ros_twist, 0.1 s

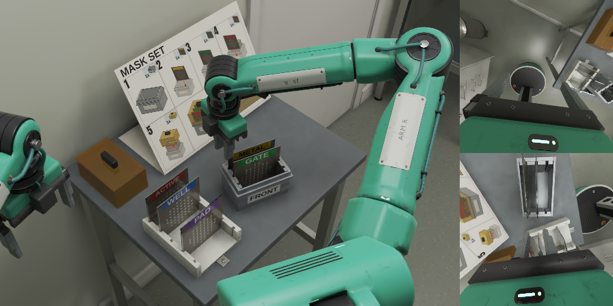R 470 -460 1040, -1 -1 -100, -92 40 0, 28. L 561 -37 1188, 0 0 -100, 0 -100 0, 110. Base. Camera 26 244 1954, 35 -57 -74, -85 -53 1

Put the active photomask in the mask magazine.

right_twist: {linear: {x: 0.131, y: 0.188, z: -0.003}, angular: {x: -0.03, y: 0.03, z: 0.28}}
right_gripper: {position: 0.028}
left_twist: {linear: {x: 0.000, y: 0.000, z: 0.000}, angular: {x: 0.00, y: 0.00, z: 0.00}}
left_gripper: {position: 0.110}
cmd_vel: {linear: {x: 0.000, y: 0.000}, angular: {z: 0.00}}
